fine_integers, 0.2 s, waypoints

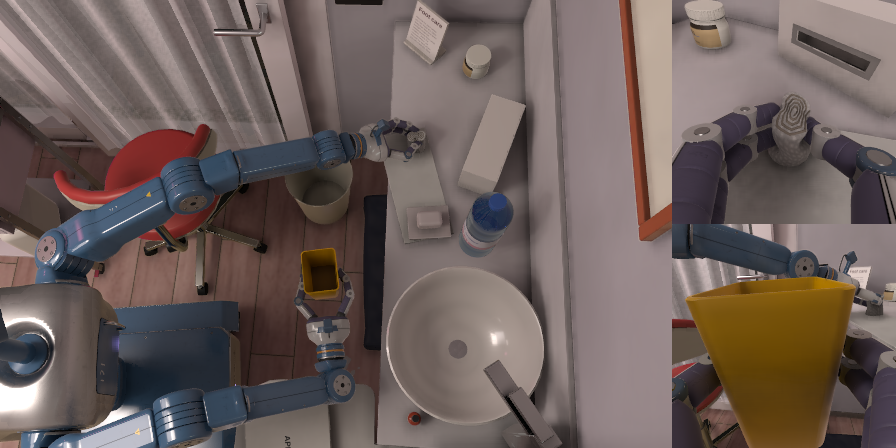R 654 139 82, -4 100 1, 100 4 -1, 63, tips 0 -43 145, 12 37 146, -12 36 146. L 888 479 47, 87 25 -42, 29 -96 2, 12, tips 0 19 145, 12 -11 146, -12 -11 146. Camera 746 -169 1416, -4 31 -95, 100 -6 -6
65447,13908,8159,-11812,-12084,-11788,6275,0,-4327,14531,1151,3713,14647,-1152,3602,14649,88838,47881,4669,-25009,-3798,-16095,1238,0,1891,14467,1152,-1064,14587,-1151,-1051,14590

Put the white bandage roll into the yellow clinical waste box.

65405,13893,8205,-11781,-12092,-11788,4775,0,-1280,13851,1152,1319,14150,-1151,1214,14148,87391,47061,8000,-25504,-4481,-15972,16,0,1080,14191,1152,-475,14315,-1152,-341,14308
